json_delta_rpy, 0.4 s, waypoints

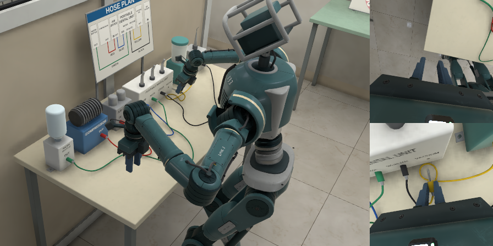R 449 -369 855, 34 -7 -94, -21 -98 0, 13. L 318 401 1025, 4 -2 -100, -19 -98 1, 31. Base. Camera -159 1399 1977, 25 -78 -57, -93 -36 8

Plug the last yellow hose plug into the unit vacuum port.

{"right": {"position": {"x": 3.7, "y": 1.5, "z": -1.7}, "rotation": {"roll": 0.0, "pitch": 0.0, "yaw": 0.7}, "grip": 0.00}, "left": {"position": {"x": -0.2, "y": 0.0, "z": 0.1}}}
